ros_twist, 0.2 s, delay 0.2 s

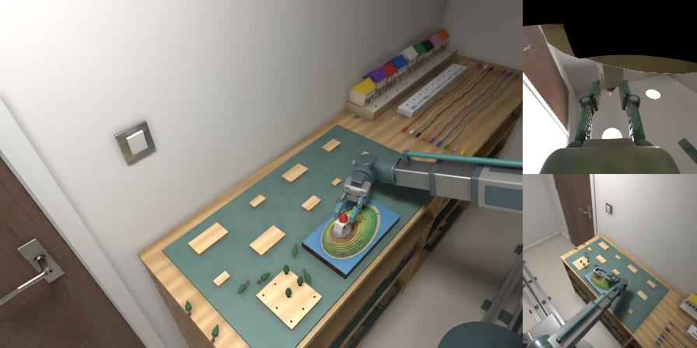R 565 292 971, -31 95 8, -95 -31 1, 30. Base. Camera 247 843 1696, 56 -47 -68, -69 -72 -7

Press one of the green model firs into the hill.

twist: {linear: {x: 0.021, y: 0.003, z: 0.136}, angular: {x: -0.07, y: -0.24, z: 0.17}}
gripper: {position: 0.030}
cmd_vel: {linear: {x: 0.000, y: 0.000}, angular: {z: 0.00}}
